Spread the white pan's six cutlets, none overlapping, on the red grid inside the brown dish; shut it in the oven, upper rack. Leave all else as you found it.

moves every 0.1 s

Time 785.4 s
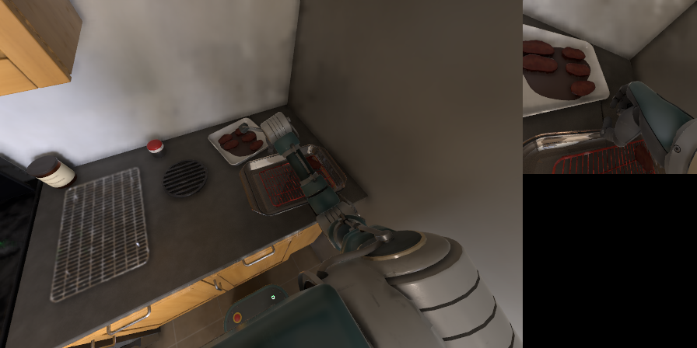C555 R505644383500600501505499600010t518529607i518565608m507543574r490540566l479539559e550625293 E475555

R441508522502467501500
R441508522502467501500
R443508521502468501500
R448507520502471501500
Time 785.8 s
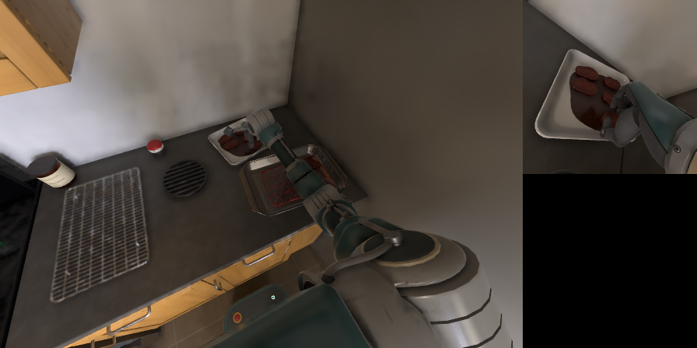C555 R482647392499600503461497592010t518529607i518565608m507543574r490540566l479539559e541618303 E475555

R461505515502478501500
R475503509502486501500
R488501503501493501500
hold
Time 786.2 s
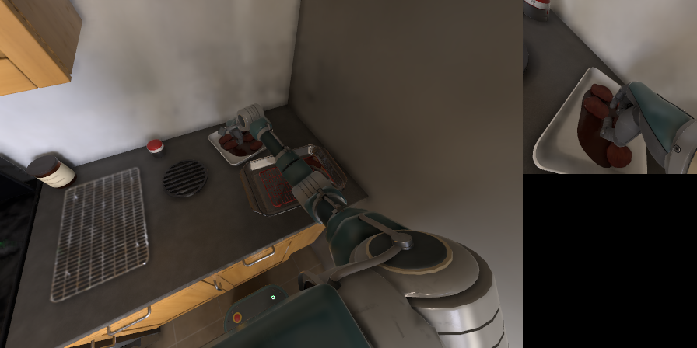C555 R470649397497600504441495581010t518529607i518565608m507543574r490540566l479539559e535613309 E475555

hold
hold
hold
R496506497
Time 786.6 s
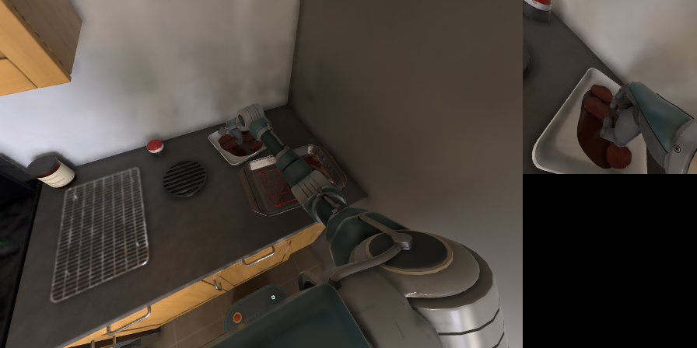C555 R470649397497600504441495580010t518529607i518565608m507543574r490540566l479539559e534613309 E475555

R493514495
R491523493
R492525494
R495522496
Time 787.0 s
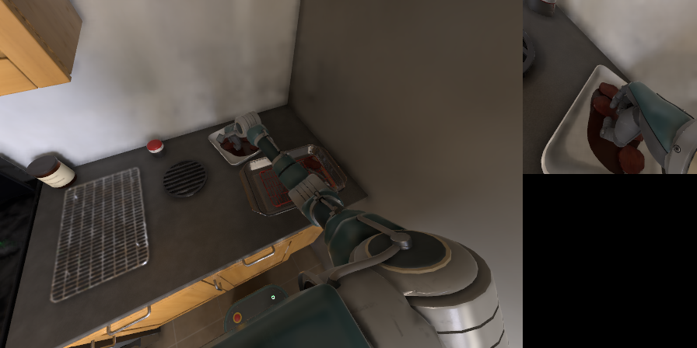C555 R467657395497600504441495580010t518529607i518565608m507543574r490540566l479539559e532615307 E475555

R498515498
R499508498
hold
Ri500501502
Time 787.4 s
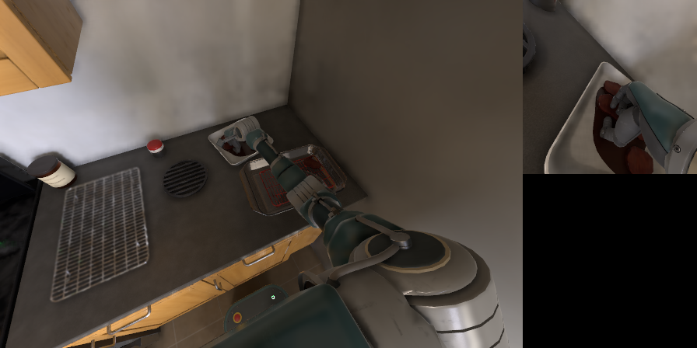C555 R466660396496600505441494580010t518529607i518564606m507543574r490540566l479539559e531616307 E475555

hold
Ri499502503
Rt499501500
R501505497
R501506497t500505500i500497502
Rt500505500i500496501
Ri500496501
Rt500502500i500496501
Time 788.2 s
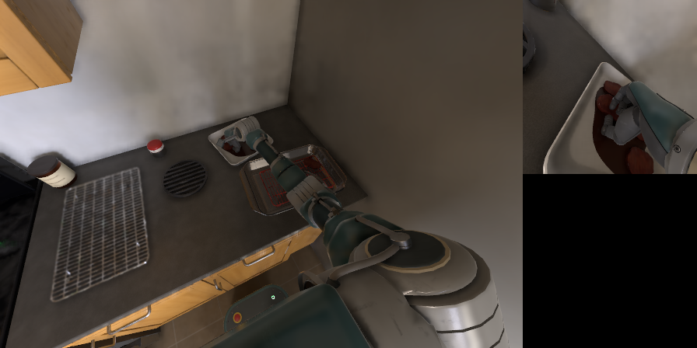C555 R466660396496600505441493580003t517534607i518560607m507543574r490540566l479539559e531616307 E475555

Ri500501501
Rt500502500
Rt500503500
Rt500503500
Rt500503500i499502502
hold
Rt500502500
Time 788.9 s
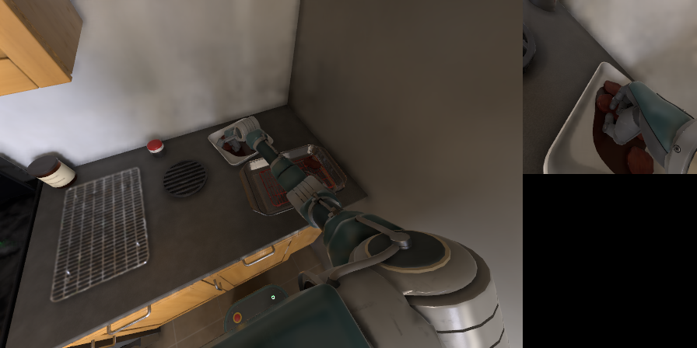C555 R466660396496600505441493580000t517538607i518562606m507543574r490540566l479539559e531616307 E475555

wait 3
Rt501498499i500500501
Rt500500498i500498500m500500499r500500499l500501499
Rt501503497i501496499m500500497r500500497l501500497
Rt501505497l501500497
Rm500500497r500500497l501501497
Rm500500497r500500497l501500497
